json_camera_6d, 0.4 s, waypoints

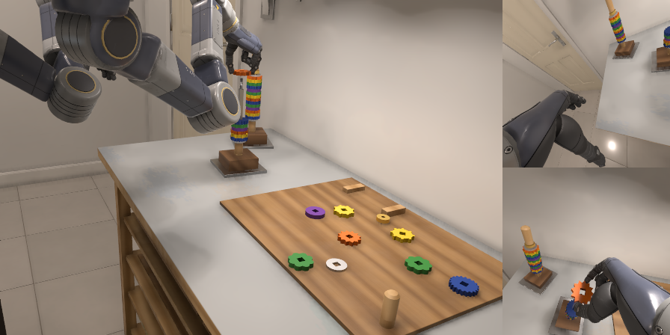R -23 -266 1248, -13 73 67, 97 -4 23, 28, tips 15 17 124, 15 75 125, 6 45 62, -10 43 56, -22 41 50. L -424 -244 1268, -5 93 37, -40 32 -86, 96, tips 15 12 123, 21 -106 124, 4 -106 125, -13 -107 122, -28 -104 102. Base. Camera 501, 5 -93 -37
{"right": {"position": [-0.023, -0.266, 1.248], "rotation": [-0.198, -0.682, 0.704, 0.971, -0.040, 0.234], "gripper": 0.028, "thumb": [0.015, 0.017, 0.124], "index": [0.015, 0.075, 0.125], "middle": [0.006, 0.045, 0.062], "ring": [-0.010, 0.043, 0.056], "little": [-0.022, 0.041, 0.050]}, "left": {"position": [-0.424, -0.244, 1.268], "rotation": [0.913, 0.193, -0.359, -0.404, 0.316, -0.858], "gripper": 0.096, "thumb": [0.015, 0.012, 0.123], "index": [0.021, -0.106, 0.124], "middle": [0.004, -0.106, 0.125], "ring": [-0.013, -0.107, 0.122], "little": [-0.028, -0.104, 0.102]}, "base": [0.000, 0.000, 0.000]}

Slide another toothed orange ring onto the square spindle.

{"right": {"position": [-0.028, -0.212, 1.269], "rotation": [-0.184, -0.691, 0.699, 0.974, -0.032, 0.224], "gripper": 0.013, "thumb": [0.016, 0.031, 0.122], "index": [0.016, 0.060, 0.122], "middle": [0.006, 0.044, 0.063], "ring": [-0.010, 0.044, 0.055], "little": [-0.021, 0.041, 0.051]}, "left": {"position": [-0.424, -0.244, 1.268], "rotation": [0.913, 0.192, -0.360, -0.405, 0.317, -0.858], "gripper": 0.096, "thumb": [0.015, 0.012, 0.123], "index": [0.021, -0.106, 0.124], "middle": [0.004, -0.106, 0.125], "ring": [-0.013, -0.107, 0.122], "little": [-0.028, -0.104, 0.102]}, "base": [0.000, 0.000, 0.000]}
